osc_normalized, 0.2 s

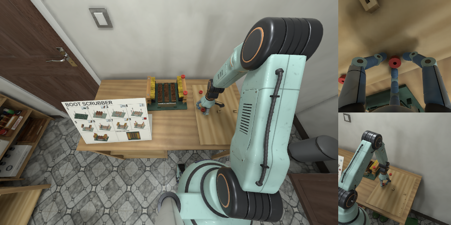R 440 -39 27, 0 0 -100, -56 83 0, 42, tips 0 -29 147, 25 15 147, -25 15 147. Base. Head 0 62. Camera 34 210 741, 47 0 -88, 0 -100 0

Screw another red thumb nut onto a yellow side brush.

[0.000, 0.000, 0.000, 0.000, 0.000, 0.000, 0.45, 0.000, 0.019, 0.000, -0.020, -0.008, 0.005, 0.015, -0.009, -0.003, 0.000, 0.000, 0.000, 0.000, 0.000]
